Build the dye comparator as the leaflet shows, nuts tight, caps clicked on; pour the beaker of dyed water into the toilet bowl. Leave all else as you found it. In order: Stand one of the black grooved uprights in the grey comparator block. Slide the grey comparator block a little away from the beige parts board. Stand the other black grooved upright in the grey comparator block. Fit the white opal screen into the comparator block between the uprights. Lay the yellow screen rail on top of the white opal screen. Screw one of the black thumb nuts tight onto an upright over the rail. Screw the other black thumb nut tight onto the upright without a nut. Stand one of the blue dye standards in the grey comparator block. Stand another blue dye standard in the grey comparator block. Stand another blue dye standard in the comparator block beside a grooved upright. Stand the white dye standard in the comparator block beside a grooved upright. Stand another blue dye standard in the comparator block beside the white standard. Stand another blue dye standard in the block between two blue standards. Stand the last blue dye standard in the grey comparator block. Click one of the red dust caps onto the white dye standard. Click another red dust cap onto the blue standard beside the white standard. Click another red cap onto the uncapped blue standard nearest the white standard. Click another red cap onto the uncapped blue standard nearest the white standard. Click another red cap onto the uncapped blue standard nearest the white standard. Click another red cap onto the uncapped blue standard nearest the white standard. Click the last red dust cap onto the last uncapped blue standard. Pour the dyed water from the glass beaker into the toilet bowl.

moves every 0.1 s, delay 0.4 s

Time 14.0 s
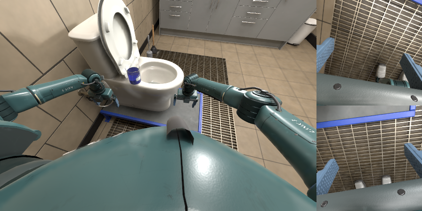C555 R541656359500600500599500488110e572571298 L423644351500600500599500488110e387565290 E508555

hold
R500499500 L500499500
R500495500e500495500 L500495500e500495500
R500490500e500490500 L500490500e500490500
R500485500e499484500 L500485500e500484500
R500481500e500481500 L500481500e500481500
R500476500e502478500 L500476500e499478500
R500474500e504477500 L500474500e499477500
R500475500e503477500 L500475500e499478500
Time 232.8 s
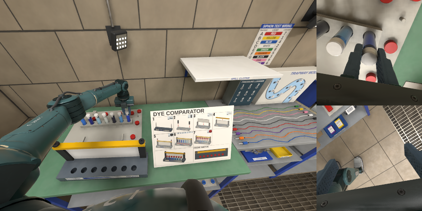C540 R601645250509594533597500474110e602565162 L447634390500600500599500510023e426564321 E515540

L486462461
L483470454
L481479449
L481485447499501499500
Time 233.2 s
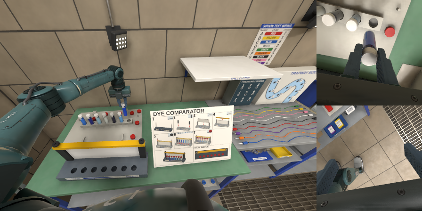C540 R601645250509594533597500474110e602565162 L445613385500600501599500510023e414554319 E515540

L481488447
L481488447
L481489446
L481490445498501500500
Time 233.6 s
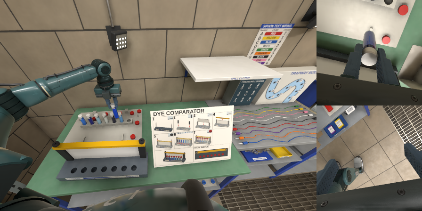C540 R601645250509594533597500474110e602565162 L438601366500600501600500510023e395550308 E515540

L481491445
L481493445
L482497445499501499500
L483503447e485485446
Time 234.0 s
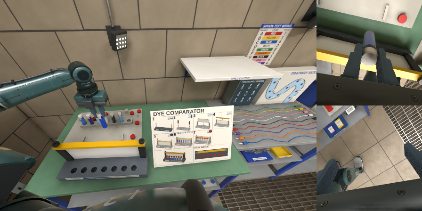C540 R601645250509594533597500474110e602565162 L431596344500600502600500509023e381546291 E515540

L489518456
L495534468
L501548483499501500500
L504553494
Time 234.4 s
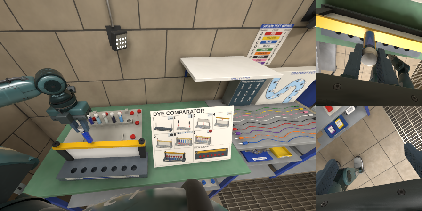C540 R601645250509594533597500474110e602565162 L424594324500600501600500508023e371539271 E515540

L504551499500501500500
L502543500
L501526500
hold
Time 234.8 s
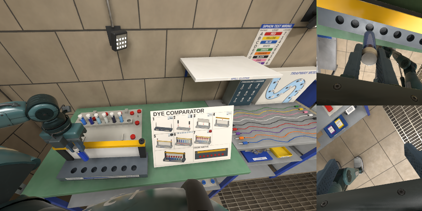C540 R601645250509594533597500474110e602565162 L421610310500600500600500506023e369536259 E515540

hold
hold
hold
L499505497500501500500
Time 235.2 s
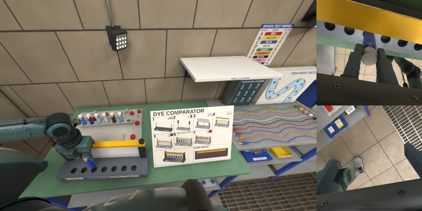C540 R601645250509594533597500474110e602565162 L422624310500600500600500506023e370539266 E515540

L499511495
L499513495500501499500
L499511498
L499510499
L500509500
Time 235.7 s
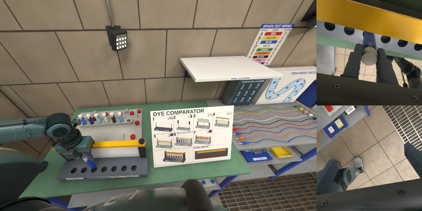C540 R601645250509594533597500474110e602565162 L422625310500600500600500505023e370539266 E515540

L500510500
L500512499
L500514499
L500513500
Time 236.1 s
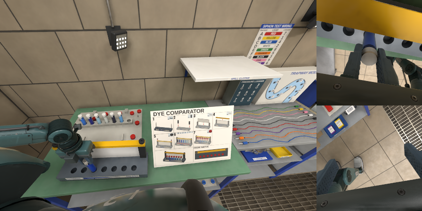C540 R601645250509594533597500474110e602565162 L422630308501600500600499504023e370539267 E515540

L500508500
hold
hold
L500501500500500500512
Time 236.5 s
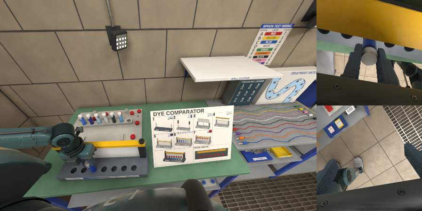C540 R601645250509594533597500474110e602565162 L422635308501600500600499505023e371541269 E515540

hold
hold
hold
L500491500
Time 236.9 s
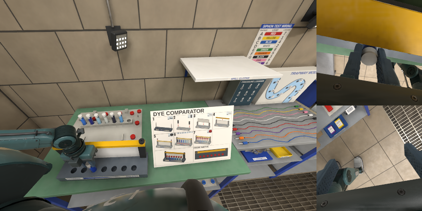C540 R601645250509594533597500474110e602565162 L422637309501600500600499505023e371542270 E515540

L500477500
L501463503
L503455507
L507455516
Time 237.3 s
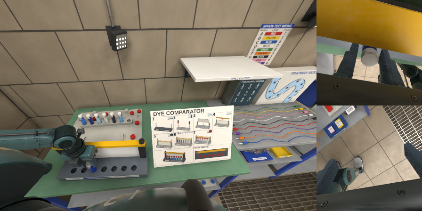C540 R601645250509594533597500474110e602565162 L422637308501600500600499505035e371542270 E515540

L512461527
L516473537499499501500
L519486545
L520498548500499501500
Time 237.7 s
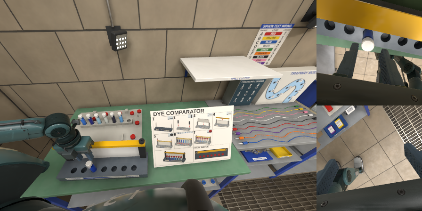C540 R601645250509594533597500474110e602565162 L422624310501600501600499505035e370538265 E515540

L519506549500499500500e521516545
L517510550501498500500e523511542
L513511551e524512537
L509513550e525514533
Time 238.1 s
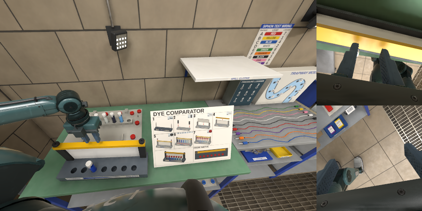C540 R601645250509594533597500474110e602565162 L429612326500600500600500506035e373542275 E515540

L506515550500499501500e527512532
L504516551
L502516551501499500500
L499516550501499500500
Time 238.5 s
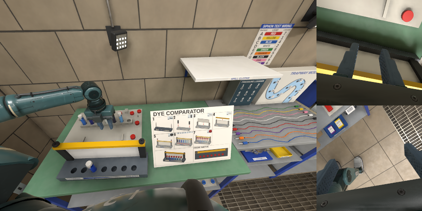C540 R601645250509594533597500474110e602565162 L436616347500600500600500508035e382549293 E515540

L497517551
L496517550501499501500
L495516546
L495511534502499501500
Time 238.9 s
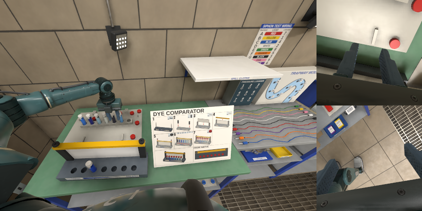C540 R601645250509594533597500474110e602565162 L437622367500600499600500509035e394554306 E515540

L497505517
hold
L499500501501500500500
hold
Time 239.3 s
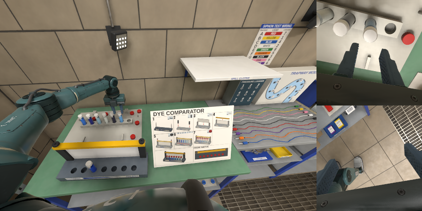C540 R601645250509594533597500474110e602565162 L436629386500600498599500511035e411558316 E515540

hold
hold
L498510501
L498518502
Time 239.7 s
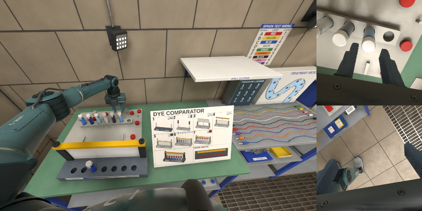C540 R601645250509594533597500474110e602565162 L435629389499600500599501511035e416559319 E515540

L499522501
L500518501
L499511500
hold
hold
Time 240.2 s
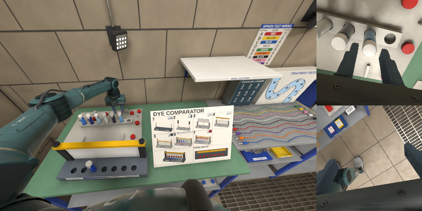C540 R601645250509594533597500474110e602565162 L435633389499600500599501511035e417561319 E515540

L500500500500500499464
hold
L500500500500500500500
hold
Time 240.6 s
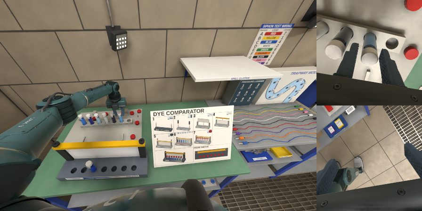C540 R601645250509594533597500474110e602565162 L435638389499600500599501511035e420563319 E515540

hold
hold
L500483500e492489500
L500465500e485481499
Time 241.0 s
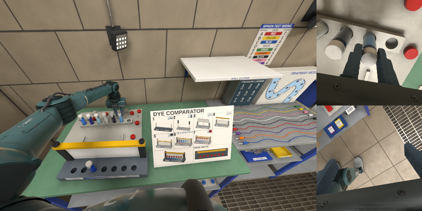C540 R601645250509594533597500474110e602565162 L435638389500600500599500511024e420563319 E515540

L500451499e481476497
L501446497e483477497
L501444496e485477497
L502443495e488475498
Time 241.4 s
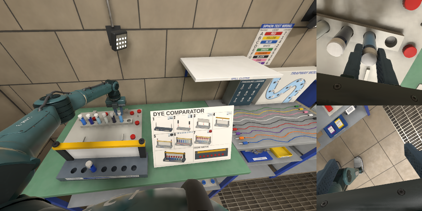C540 R601645250509594533597500474110e602565162 L435636389500600500599500511023e418562319 E515540

L503444492
L504445488
L506447483
L508449478
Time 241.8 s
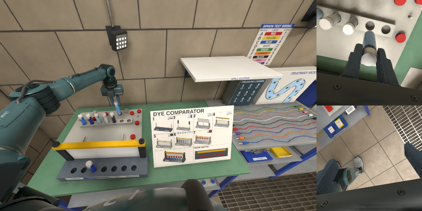C540 R601645250509594533597500474110e602565162 L435612388500600500599500511023e411552318 E515540

L512457469
L515466461
L517480454499501500500
L519493449e480499484
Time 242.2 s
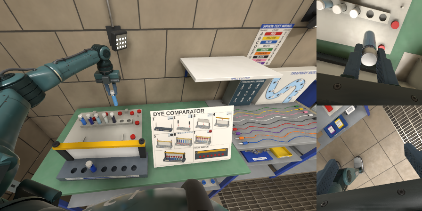C540 R601645250509594533597500474110e602565162 L437589383500600500599500511023e406543316 E515540

L519503446499501500500e480500483
L517508445
L514511444499501499500
L511513444499501499500
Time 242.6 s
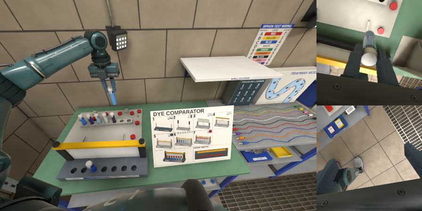C540 R601645250509594533597500474110e602565162 L443576366500600501600500510023e398540311 E515540

L505516445499501499500
L500520447
L494526451499501499500
L490533456
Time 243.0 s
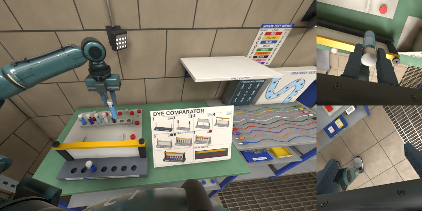C540 R601645250509594533597500474110e602565162 L450579343500600501600500509023e390540303 E515540

L490543465499501500500
L493550475499502500500
L496554484
L497555490
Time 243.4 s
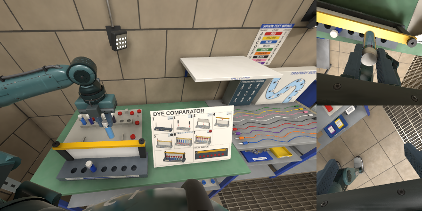C540 R601645250509594533597500474110e602565162 L450587325500600501600500507023e382542294 E515540

L498551494500501499500
L499545497e503508504
L500528498
hold
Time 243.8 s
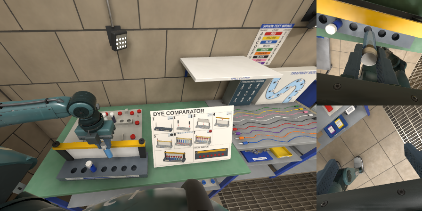C540 R601645250509594533597500474110e602565162 L446609313499600500600501506023e378545286 E515540

L500500500
hold
L500500500
L500504497
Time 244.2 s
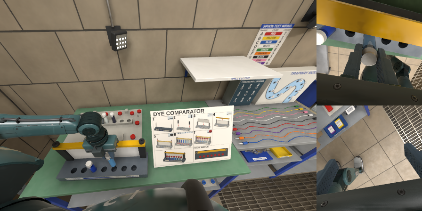C540 R601645250509594533597500474110e602565162 L446625312500600500600500505023e378549287 E515540

L501509493
L501511494
L501511496
L500510499
L500510499
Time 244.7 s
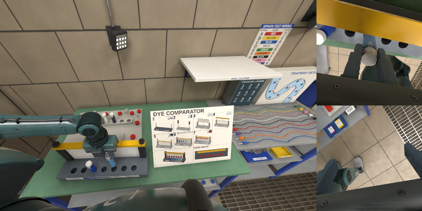C540 R601645250509594533597500474110e602565162 L446625312500600500600500505023e378549287 E515540

L500511499
L500512500
L500513500
L500512500
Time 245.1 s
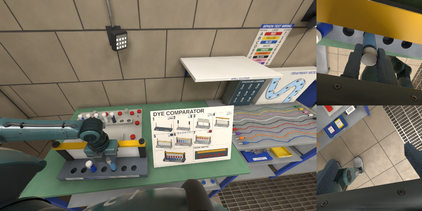C540 R601645250509594533597500474110e602565162 L446630310500600500600500505023e379551287 E515540

L500508500
hold
hold
L500500500500500500512
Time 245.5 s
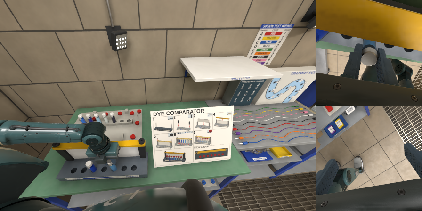C540 R601645250509594533597500474110e602565162 L446635310500600500600500505023e380553288 E515540

hold
hold
hold
L500497500
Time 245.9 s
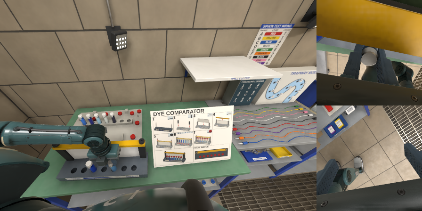C540 R601645250509594533597500474110e602565162 L446637310500600500600500505023e380553289 E515540

L500483500
L500467502
L499455507
L496452515500499501500
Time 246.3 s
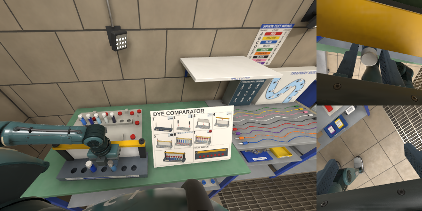C540 R601645250509594533597500474110e602565162 L446637310500600500600500505035e380553289 E515540

L492459529501499501500
L489471543502499500500
L487486552502499500500
L487498555503499501500
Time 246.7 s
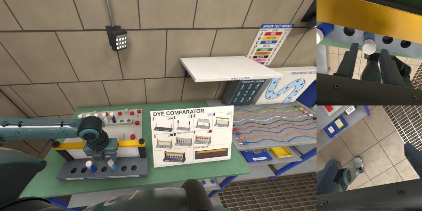C540 R601645250509594533597500474110e602565162 L446625311500600500600500505035e378550286 E515540

L486506556503499501500e511502518
L485510556503499500500
L484512556504499500500
L483515554504499501500
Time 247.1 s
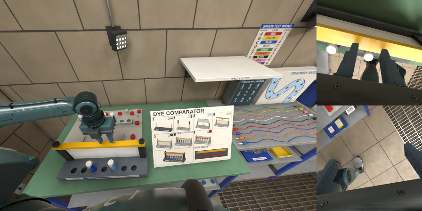C540 R601645250509594533597500474110e602565162 L442612326500600503600500506035e378547287 E515540

L483516554504499501500
L483517553503499501500
L483518553503499501500
L483520552504499501500e525508523
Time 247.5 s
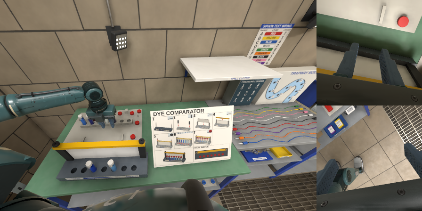C540 R601645250509594533597500474110e602565162 L436616349500600506600500508035e383548294 E515540

L484520549504499501500
L486516543504499501500
L491511526
L496505510
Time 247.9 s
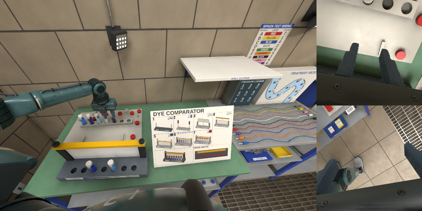C540 R601645250509594533597500474110e602565162 L429622371499600510600500509035e391552303 E515540

hold
L500500500
L500502500500500500500
L499510501
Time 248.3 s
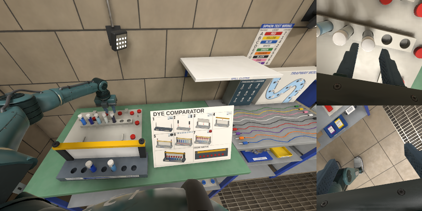C540 R601645250509594533597500474110e602565162 L423629387498599513599500511035e402556311 E515540

L499518501500500499500
L500521501
L500519501
L500511501
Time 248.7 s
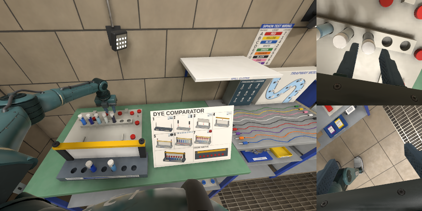C540 R601645250509594533597500474110e602565162 L423629388498599514599501511035e402556311 E515540

hold
hold
L500500500500500500464
L500500500
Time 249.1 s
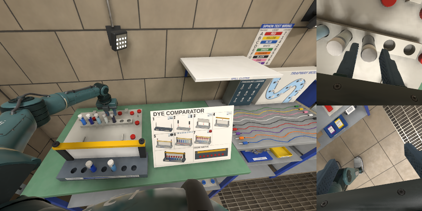C540 R601645250509594533597500474110e602565162 L422636388499599514599500511035e404560312 E515540

hold
hold
hold
hold
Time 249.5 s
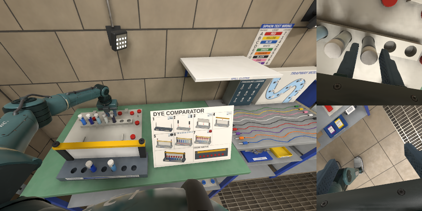C540 R601645250509594533597500474110e602565162 L422638388499599514599500511030e405560312 E515540

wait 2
L499483499
L499466497
L499455487
L499456474
L497459463e466477475
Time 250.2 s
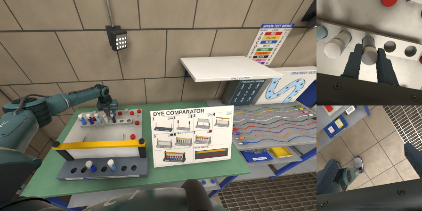C540 R601645250509594533597500474110e602565162 L422638388499599514599500511023e405560312 E515540

L497463457
L497466454499501500500
L497467453
L497466453
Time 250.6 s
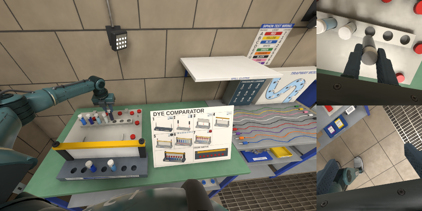C540 R601645250509594533597500474110e602565162 L422624385499599514599500511023e396553307 E515540

L496466453499501499500
L495468452
L494469451
L491473450
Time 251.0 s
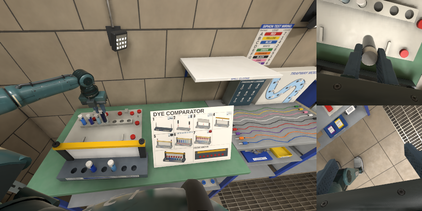C540 R601645250509594533597500474110e602565162 L421607365498599514600500510023e383546294 E515540

L487477449499501500500
L482484449e486495446
L477493450e490497440
L472509456499501499500e495496438
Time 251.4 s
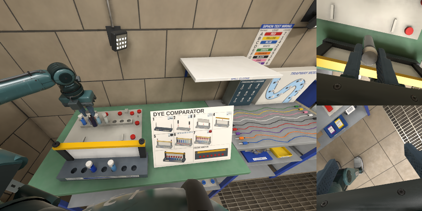C540 R601645250509594533597500474110e602565162 L419594345499599515600500509023e374541278 E515540

L470525463e500494443
L473539471e503493455
L479547478500501500500e504495470
L486552485e502496487
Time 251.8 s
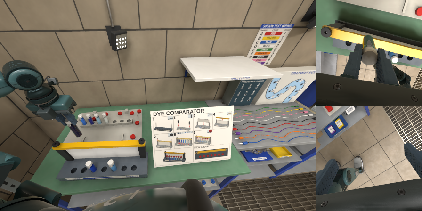C540 R601645250509594533597500474110e602565162 L412587325499599515600500508023e369539256 E515540

L491553491500501500500e500499502
L495552495
L497546497
L499527498
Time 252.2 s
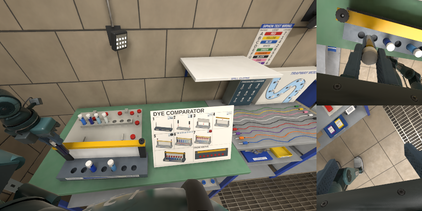C540 R601645250509594533597500474110e602565162 L402598313499599514600500507023e369536237 E515540

L500509499
hold
hold
L499505498500501500500
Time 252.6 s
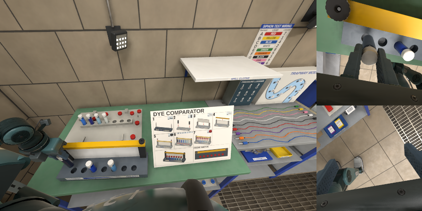C540 R601645250509594533597500474110e602565162 L398620309499599514600500506023e369536241 E515540

L499510496
L499512496
L499511498
L500510499
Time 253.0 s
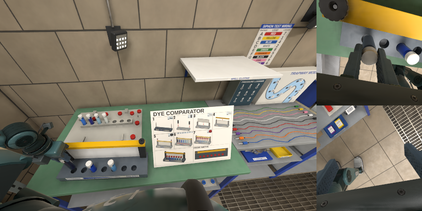C540 R601645250509594533597500474110e602565162 L398625309499599514600500506023e369536242 E515540

L500509500
L500510500
L500512500
L500513500
